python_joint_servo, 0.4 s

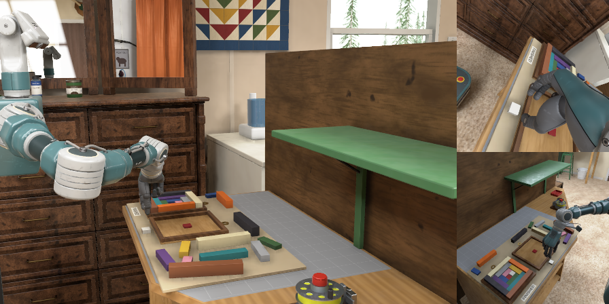R joints 65 66 -75 123 98 -57 -35, 395 -111 89, 0 0 -100, 9 100 0, 35, tips 15 22 124, 24 72 125, 6 72 125, -10 41 66, -21 39 59. Torso joints 657. Base. Camera 198 -1480 517, 31 93 -19, 95 -32 -1
arm.servo_j([1.129, 1.152, -1.305, 2.150, 1.702, -0.995, -0.612])
arm.gripper.move(0.035)
arm.move_thumb(0.015, 0.022, 0.124)
arm.move_index(0.024, 0.072, 0.125)
arm.move_middle(0.006, 0.072, 0.125)
arm.move_ring(-0.010, 0.041, 0.066)
arm.move_little(-0.021, 0.039, 0.059)
torso.move(0.657)
base.move(0.000, 0.000, 0.000)

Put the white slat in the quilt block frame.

arm.servo_j([1.083, 1.127, -1.322, 2.118, 1.722, -1.001, -0.763])
arm.gripper.move(0.038)
arm.move_thumb(0.015, 0.020, 0.124)
arm.move_index(0.024, 0.073, 0.125)
arm.move_middle(0.006, 0.074, 0.125)
